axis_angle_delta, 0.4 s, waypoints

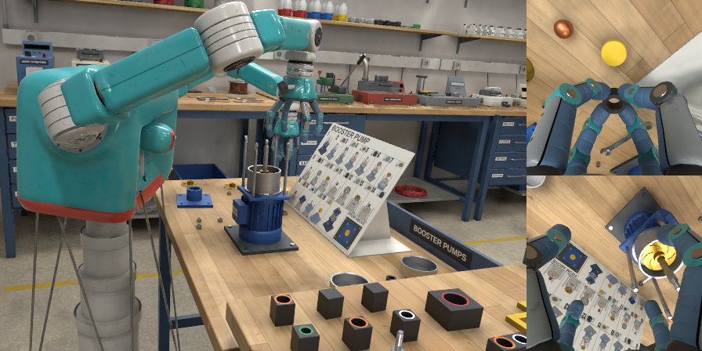R 455 -26 305, -1 0 -100, -40 92 1, 100, tips 0 -57 123, 57 0 123, 0 56 123, -57 0 123. L 437 438 134, 0 0 -100, 92 40 0, 15, tips 0 14 122, 14 0 122, 0 -14 122, -14 0 122. Base. Camera 442 -1094 498, -4 96 -27, 100 7 7

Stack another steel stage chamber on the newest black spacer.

right position: 7.8 -9.3 -7.1; rotation: -0.57 -0.82 -0.06 0.2; gripper: 10.2; thumb: 0.0 -0.1 0.0; index: 0.2 0.0 0.0; middle: 0.0 0.2 0.0; ring: -0.2 0.0 0.0
left position: -1.4 -12.5 7.5; rotation: -0.70 0.69 -0.17 0.3; gripper: 0.0; thumb: 0.0 -1.1 -0.6; index: -1.8 0.0 -1.0; middle: 0.0 1.7 -0.9; ring: 1.8 0.0 -1.0
base: 0.0 0.0 0.0
